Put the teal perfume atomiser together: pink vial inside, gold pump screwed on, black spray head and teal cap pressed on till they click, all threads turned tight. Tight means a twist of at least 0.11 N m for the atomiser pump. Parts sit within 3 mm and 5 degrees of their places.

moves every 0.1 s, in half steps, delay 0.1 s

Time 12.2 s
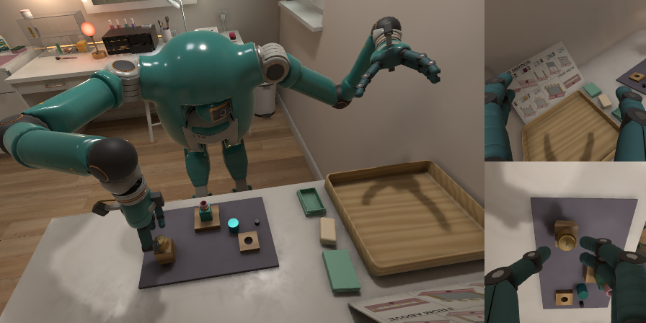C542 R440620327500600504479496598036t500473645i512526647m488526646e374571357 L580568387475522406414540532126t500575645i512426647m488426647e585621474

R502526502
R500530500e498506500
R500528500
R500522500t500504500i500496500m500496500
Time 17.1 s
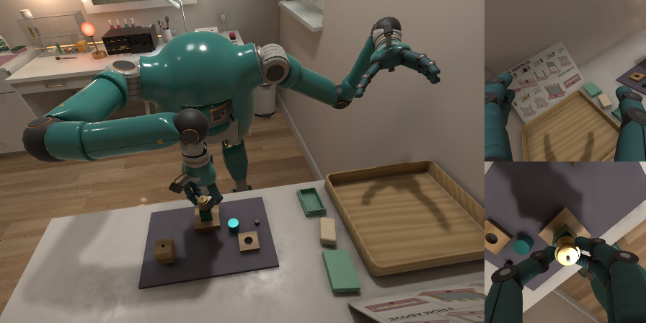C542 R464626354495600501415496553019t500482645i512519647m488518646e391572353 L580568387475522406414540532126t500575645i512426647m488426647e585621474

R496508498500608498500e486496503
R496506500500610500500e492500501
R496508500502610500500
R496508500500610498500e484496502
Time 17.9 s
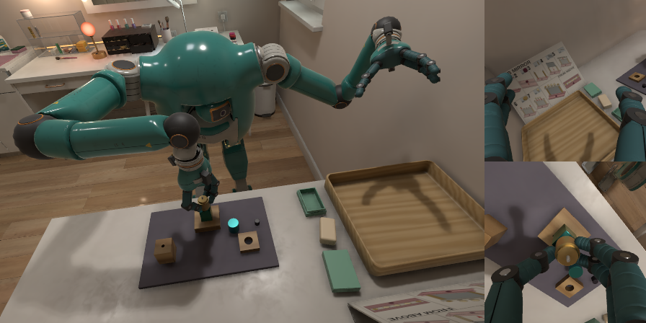C542 R463626353501600505556495583019t500482645i512519647m488518646e387570354 L580568387475522406414540532126t500575645i512426647m488426647e585621474

R498506504502610500500e488490503
R498506504502610500500
R498508504500608500500
R499506506500608500500
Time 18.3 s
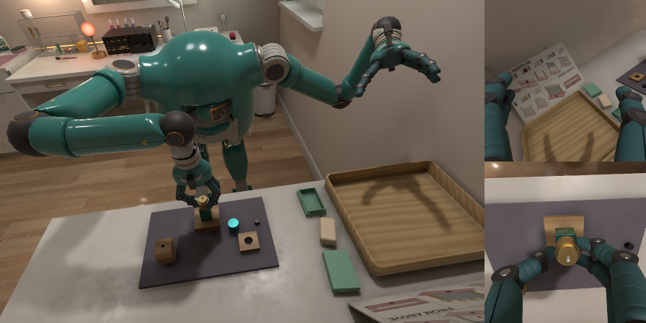C542 R462626354505600502600495506019t500482645i512519647m488518646e385568355 L580568387475522406414540532126t500575645i512426647m488426647e585621474

R499506506500608498500e502494500
R502506504500608498500
R502506504502608498500e504488500
R502506504502610500500
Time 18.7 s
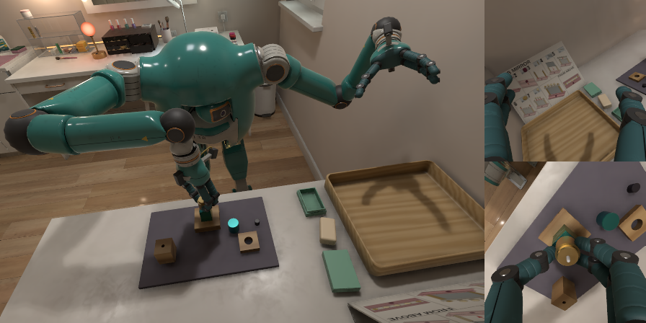C542 R462626354505600498574495433019t500482645i512519647m488518646e384567355 L580568387475522406414540532126t500575645i512426647m488426647e585621474

R504506504500610500500t500519492i500481492m500485494
R504506502500608500500
R504506502500608498500
R504506502500608498500e512490499
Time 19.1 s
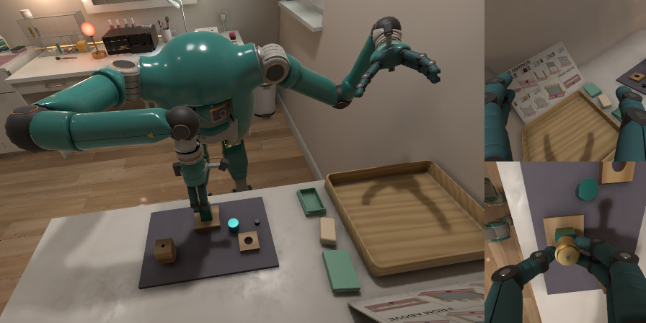C542 R463626355503600495512495401019t500482645i512519647m488518646e387565355 L580568387475522406414540532126t500575645i512426647m488426647e585621474

R504506500500610498500
R504506500502604500500t500514494i500486495m500489496
R502506500502582500500t500505499i500495499m500496499
R502506500500550500500t500499500i500501500m500501500
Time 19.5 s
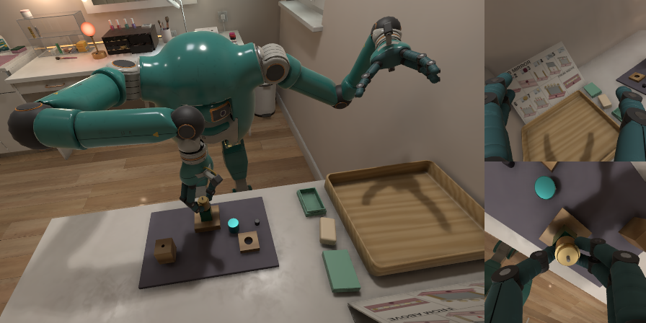C542 R463626355498600496430496429019t500482645i512520646m488518646e389564354 L580568387475522406414540532126t500575645i512426647m488426647e585621474

R500504500500510500500t500498500i500502500m500502500
R500504500500472500500t500497500i500503500m500503500
R498502502500434500500t500496500i500503500m500504500e492500501
R498500502500406500500t500495500i500504500m500505500
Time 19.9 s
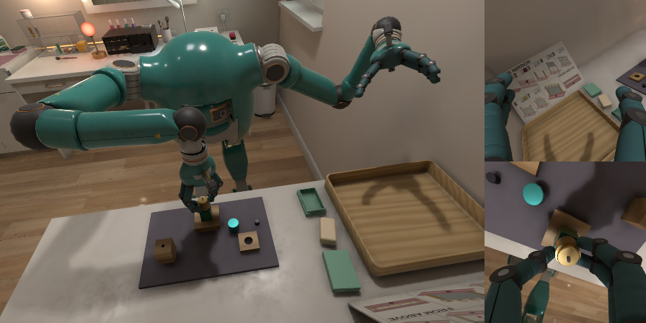C542 R463627355498600496420496440024t500480645i512522647m488520646e390564354 L580568387475522406414540532126t500575645i512426647m488426647e585621474

R498498500500392502500t500496500i500502499
R498498500500390502500i500501500
R496500500500390500500t500498500e486504503
R496500498502390500500
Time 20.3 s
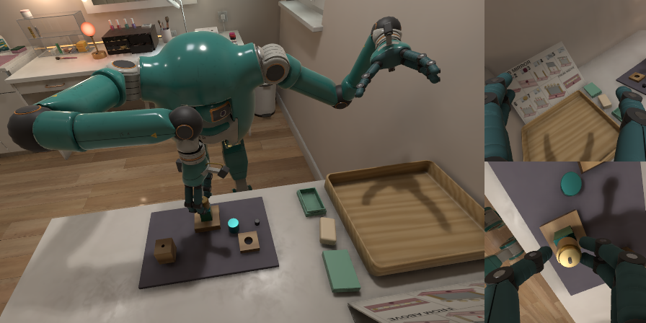C542 R463626355501600495478495403033t500475645i512526646m488525646e387565354 L580568387475522406414540532126t500575645i512426647m488426647e585621474

R496500498500390502500
R498500498500390502500
R498498498500390502500
R498500498502390500500e498506500
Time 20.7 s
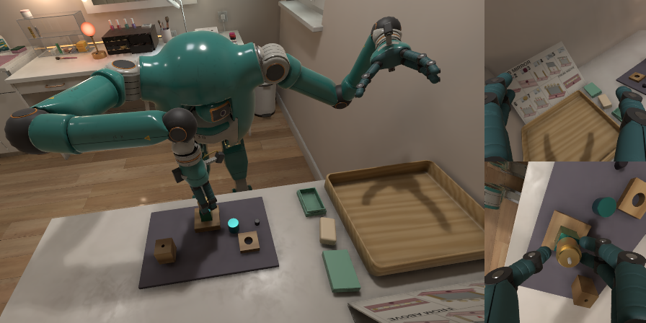C542 R462626354505600498565495424035t500473645i512526647m488525646e385567355 L580568387475522406414540532126t500575645i512426647m488426647e585621474

R500502496502390500500
R500500496500390500500
R502498498500390502500e506504499
R500500498500390502500
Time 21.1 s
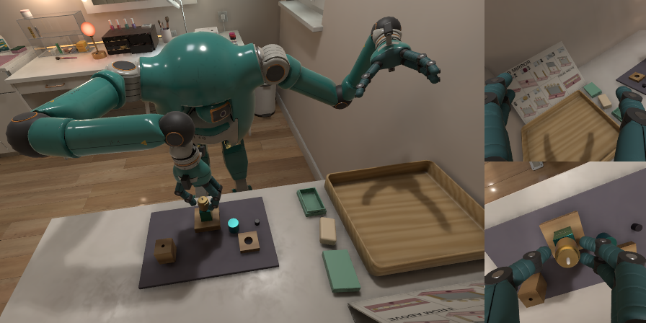C542 R462626354505600502600495496035t500473645i512526647m488525646e384569355 L580568387475522406414540532126t500575645i512426647m488426647e586621474

R502502498500390500500
R502502498500390500500
R502500498500390502500e514502497
R504500498500390502500
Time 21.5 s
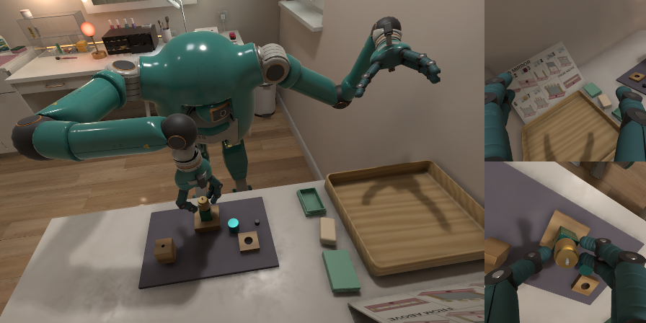C542 R462626354503600505570494571035t500473645i512526647m488525646e386571354 L580568387475522406414540532126t500575645i512426647m488426647e585621474

R504500500500390500500
R504500500500388500500t500503501i500495500m500497501
R502500500500390502500t500504501m500496501e514500497
R504500502500396502500t500505500i500494500m500496500
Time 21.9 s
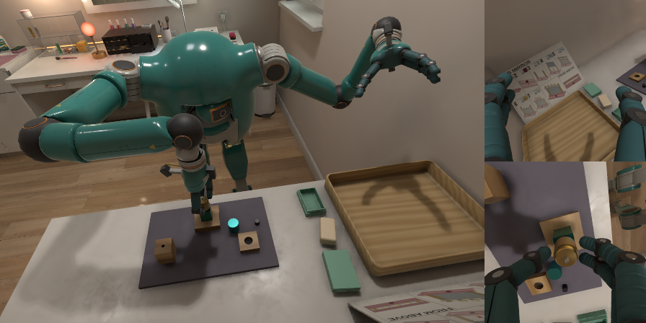C542 R463626353499600505506495600035t500473645i512526647m488525646e389572354 L580568387475522406414540532126t500575645i512426647m488426647e585621474

R502500502500436500500t500506500i500494500m500494500
Rt500506500i500494500m500494500
Rt500501500i500499500m500495500
R500500500500500500500t500500499i500500499m500494500
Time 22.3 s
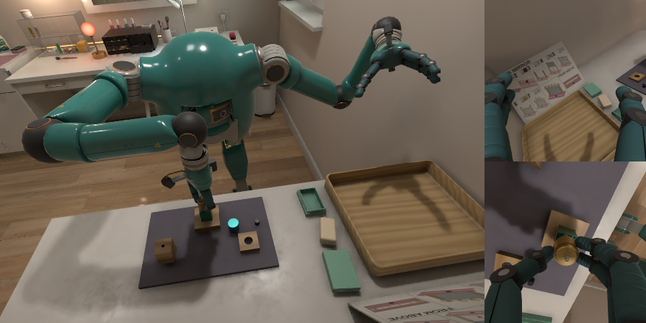C542 R464626354496600503448495585025t500478646i512520647m488520647e391572353 L580568387475522406414540532126t500575645i512426647m488426647e586621474

Rt500506498i500494498m500497499
R500500500500508500500t500516495i500488496m500492497
R498502498500546500500t500519493i500485495m500489495
R498502498500588500500e494496501
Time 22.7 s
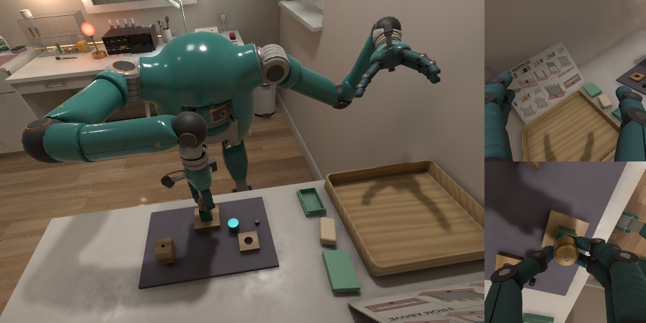C542 R463626354497600504454495589021t500480646i512520647m488517647e391572353 L580568387475522406414540532126t500575645i512426647m488426647e586621474

R496502500500606500500
R496502500500608498500
R496502502500610498500e486496503
R496502502500610500500t500518493i500484495m500488496
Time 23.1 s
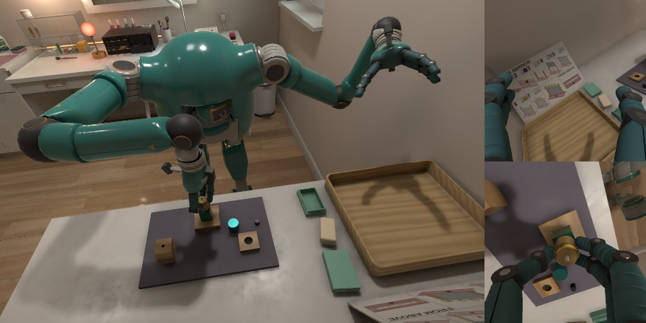C542 R463626353500600505530495595020t500480646i512519647m488516646e388572354 L580568387475522406414540532126t500575645i512426647m488426647e585621474

R496502502500610500500t500520492i500482494m500486495e488490503
R498504502500612500500t500522490i500481493m500484494
R498504504500610498500
R498504504500610498500
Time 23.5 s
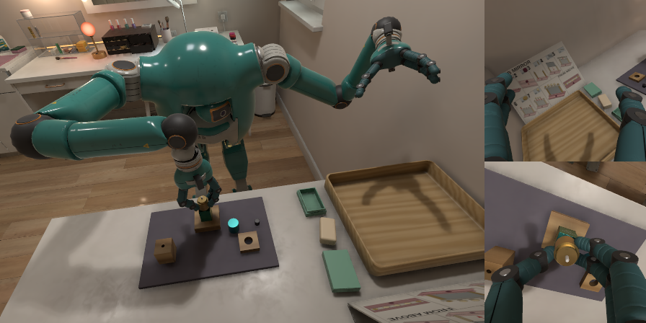C542 R463627353504600504591495542019t500481645i512519647m488516646e386570354 L580568387475522406414540532126t500575645i512426647m488426647e585621474

R498504504500610500500e496492502
R499502506500610500500
R499502506500610500500e498486502
R500504504500610498500
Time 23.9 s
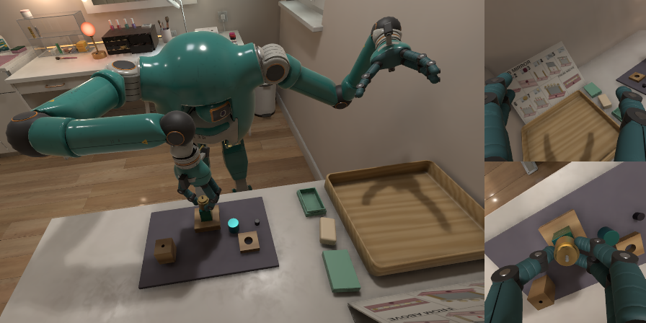C542 R462627354505600501596495472019t500481645i512519647m488516646e384568355 L580568387475522406414540532126t500575645i512426647m488426647e585621474

R502504502500610498500
R502502502500612500500
R504502504500612500500e516492498
R506502503500610500500
